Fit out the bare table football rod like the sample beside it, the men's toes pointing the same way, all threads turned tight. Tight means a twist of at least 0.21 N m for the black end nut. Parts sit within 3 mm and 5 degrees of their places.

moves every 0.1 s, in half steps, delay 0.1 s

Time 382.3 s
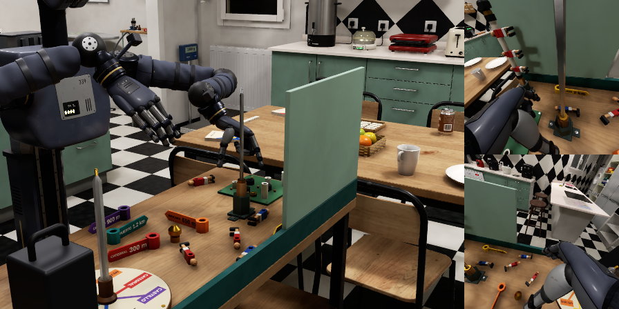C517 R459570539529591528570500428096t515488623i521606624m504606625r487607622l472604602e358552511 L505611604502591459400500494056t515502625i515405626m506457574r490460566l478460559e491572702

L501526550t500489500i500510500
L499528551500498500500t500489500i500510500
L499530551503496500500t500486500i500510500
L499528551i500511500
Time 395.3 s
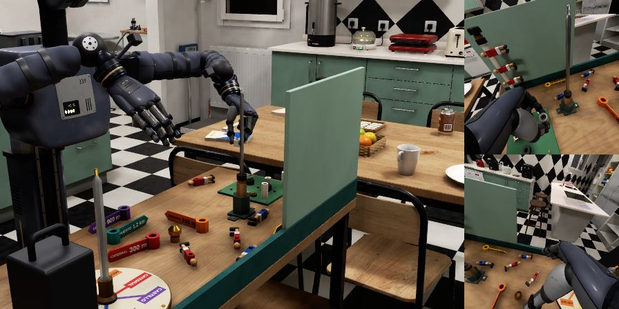C517 R459569540529592528570500428096t515488623i521606624m504606625r487607622l472604602e358552511 L503594619481592466413500549005t515467624i516439625m507456563r490459557l479459552e481559728

L506402455
L504404454
L504402454r499498499
L504402454e522458438
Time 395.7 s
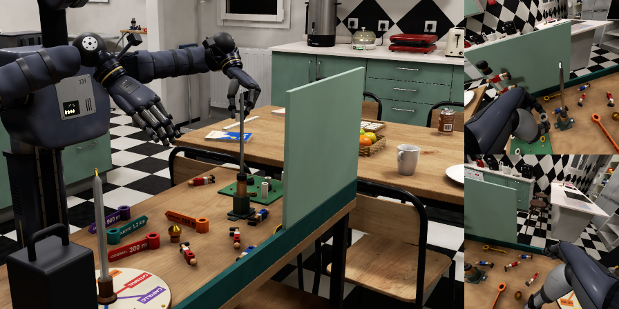C517 R459569540529592528570500428096t515488623i521606624m504606625r487607622l472604602e358552511 L504573609481592466413500549006t515468624i516439625m507455562r490458556l478458551e488552716

L504402454e518452437
L504404454e514452436
L504404454
L506422455
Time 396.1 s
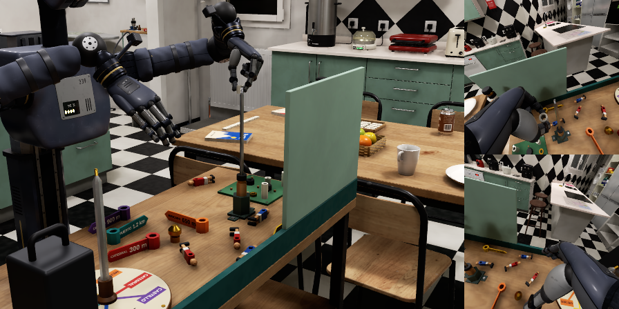C517 R459569540529592528570500428096t515488623i521606624m504606625r487607622l472604602e358552511 L505555601481592466413500549006t515468624i516439625m507455562r490457556l478458551e490544706

L505454460
L504488464
L504512470
L504520480
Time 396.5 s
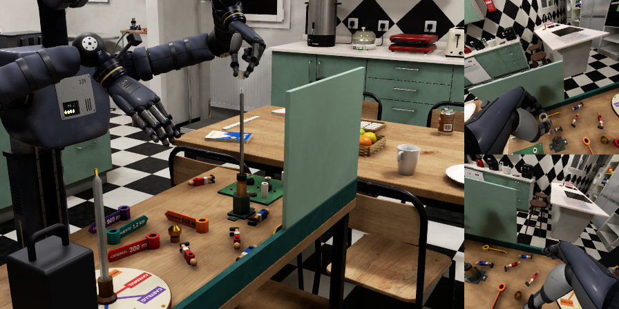C517 R459569540529592528570500428096t515488623i521606624m504606625r487607622l472604602e358552511 L506547591481592466413500549006t515468624i516439625m507455562r490457556l478458551e492539693

L500512490
hold
hold
hold
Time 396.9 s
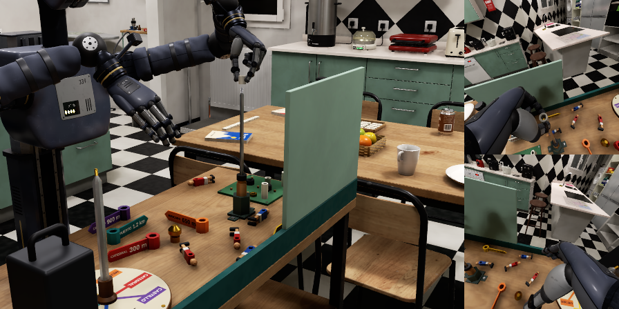C517 R459569540529592528570500428096t515488623i521606624m504606625r487607622l472604602e358552511 L506549590481592466413500549006t515468624i516439625m507455562r490457556l478458551e492539692

L502512501
L500526500
L500532500
L499532502
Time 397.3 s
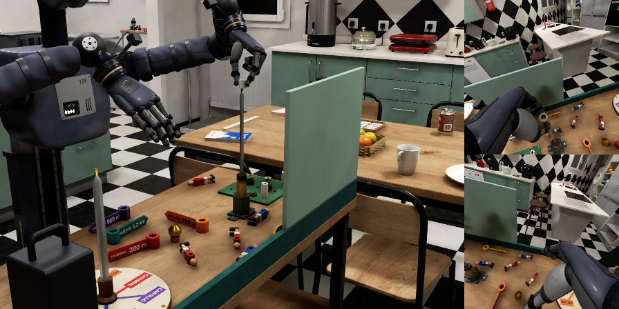C517 R459569540529592528570500428096t515488623i521606624m504606625r487607622l472604602e358552511 L506552590481592466413500549006t515468624i516439625m507455562r490457556l478458551e492541693

L499536502
L499544502e501514511
L500568500e502526517
L500590500e502536520
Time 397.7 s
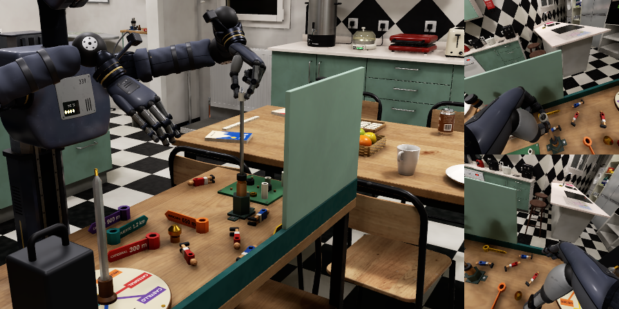C517 R459569540529591528570500428096t515488623i521606624m504606625r487607622l472604602e358552511 L506561590481592466413500549006t516468624i516439625m507455562r490457556l478458551e492544695

L500606500e502544520
L500610500e501546514
L498612499e501548511
L500608500e501542511
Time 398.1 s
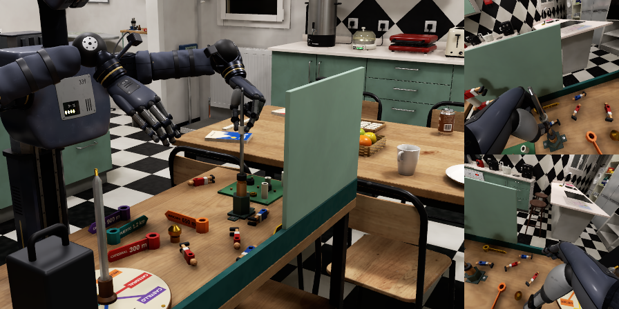C517 R459569540529592528570500428096t515488623i521606624m504606625r487607622l472604602e358552511 L506587590481592466413500549006t516468624i516439625m507455562r490457556l478458551e493556699

L500602500
L500594500
L500570500
L500544500500500500500
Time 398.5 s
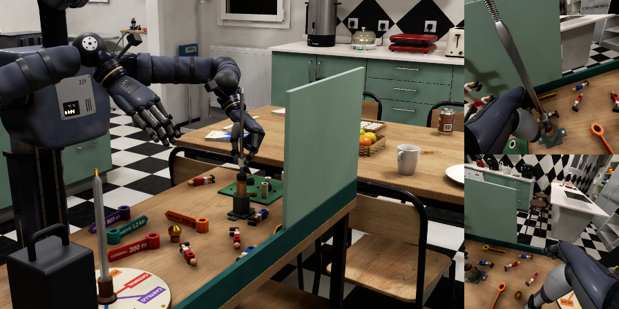C517 R459569540529592528570500428096t515488623i521606624m504606625r487607622l472604602e358552511 L506605590481592466413500550006t516468624i516440625m507455562r490457556l478458551e493562700

L500520500
hold
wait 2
Ri499500500m500493500r500499500
Ri497500500m500467494r500480501l501492504
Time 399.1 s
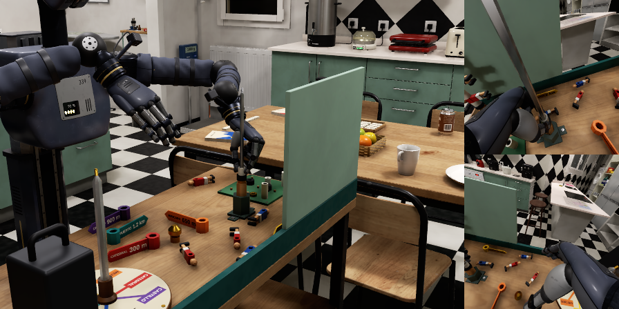C517 R459569540529592528570500428096t515488623i521606624m504606625r487607622l472604602e358552511 L506609590481592466413500549006t516468624i516440625m507455562r490457556l478458551e492565700

Ri495500500m501445473r501448487l503463506
Rm502451457r502438457l507439486
Ri497500500m502474462r502460448l506448460
Rr502488463l504475456
